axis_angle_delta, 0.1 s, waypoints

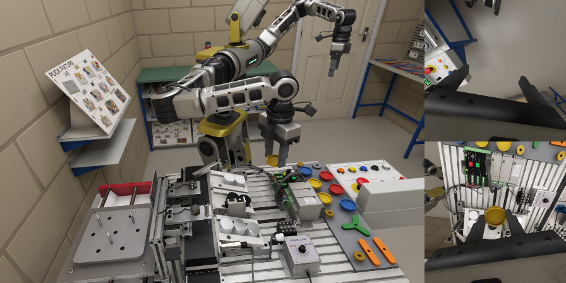R 364 -400 1080, 1 0 -100, 85 -53 0, 45. L 396 244 1162, 0 0 -100, 0 100 0, 110. Base. Camera 520 -954 1485, -47 71 -53, 85 53 -4

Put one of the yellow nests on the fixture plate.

right position: -2.0 -2.6 0.0; rotation: -0.18 0.13 0.97 1.9; gripper: 3.6
left position: 0.1 0.0 0.0
base: 0.0 0.0 0.0
